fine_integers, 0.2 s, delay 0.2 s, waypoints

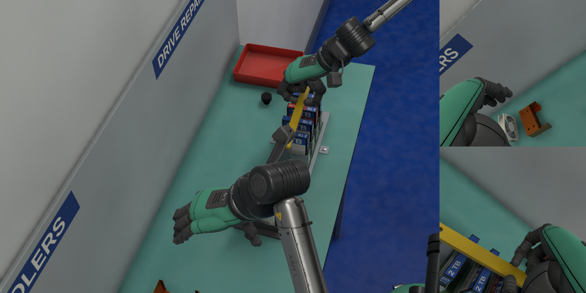R 492 -226 143, -1 -1 -100, 100 -1 -1, 6, tips 18 32 107, 18 60 108, 6 45 63, -10 42 56, -22 42 51. L 523 212 273, 0 0 -100, -100 0 0, 96, tips 15 12 123, 21 -106 124, 4 -106 125, -13 -107 122, -28 -104 102. Camera 304 638 1044, 27 -59 -76, -94 -32 -9
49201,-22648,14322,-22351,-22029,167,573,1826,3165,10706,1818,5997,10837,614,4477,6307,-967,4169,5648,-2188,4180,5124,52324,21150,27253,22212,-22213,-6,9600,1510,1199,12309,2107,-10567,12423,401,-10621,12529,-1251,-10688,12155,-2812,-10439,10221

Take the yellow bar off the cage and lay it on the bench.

49201,-22648,14722,-22348,-22100,37,0,1883,4153,10184,2012,4957,10265,614,4492,6272,-1067,4269,5548,-2132,4108,5183,52329,21182,27245,22215,-22215,-2,9600,1510,1198,12309,2107,-10567,12423,400,-10621,12529,-1251,-10688,12155,-2812,-10439,10221
